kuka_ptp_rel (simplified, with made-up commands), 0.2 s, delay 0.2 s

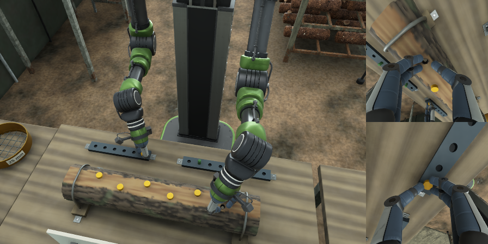R joints -9 -10 109 20 -64 149, 452 -131 31, 0 0 -100, -80 -60 0, 10, tips 0 -15 145, 12 13 147, -12 13 147. L joints 1 24 88 25 -81 142, 653 188 151, -1 1 -100, 76 -64 -1, 16, tips 0 17 145, 12 -16 147, -12 -16 146. Torso joints 670. Base. Camera 993 159 945, -61 -15 -78, -21 98 -2

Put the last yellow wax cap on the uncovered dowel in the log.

R: PTP_REL {A1 1.12, A2 -1.02, A3 3.65, A4 3.30, A5 -0.31, A6 -2.12}
R: GRIP(0.0)
L: PTP_REL {A1 0.62, A2 -0.94, A3 4.98, A4 0.61, A5 -2.55, A6 -0.51}
L: GRIP(41.3)
L: SET_thumb({thumb_x 0.0, thumb_y 11.8, thumb_z 0.0})
L: SET_index({index_x 0.0, index_y -11.8, index_z 0.0})
L: SET_middle({middle_x 0.0, middle_y -11.4, middle_z 0.0})
